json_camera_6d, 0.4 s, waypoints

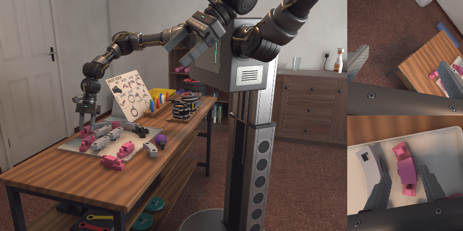R -427 63 1398, -10 99 -2, -95 -9 28, 46. L 8 -159 727, -74 67 10, -33 -48 81, 110. Base. Camera 597, 0 -95 -31
{"right": {"position": [-0.427, 0.063, 1.398], "rotation": [-0.282, -0.046, -0.958, -0.954, -0.091, 0.285], "gripper": 0.046}, "left": {"position": [0.008, -0.159, 0.727], "rotation": [-0.588, -0.567, -0.577, -0.330, -0.484, 0.811], "gripper": 0.110}, "base": [0.000, 0.000, 0.000]}

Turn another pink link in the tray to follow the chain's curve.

{"right": {"position": [-0.427, 0.091, 1.407], "rotation": [-0.283, -0.046, -0.958, -0.954, -0.092, 0.286], "gripper": 0.046}, "left": {"position": [0.008, -0.158, 0.727], "rotation": [-0.588, -0.567, -0.577, -0.329, -0.484, 0.811], "gripper": 0.110}, "base": [0.000, 0.000, 0.000]}
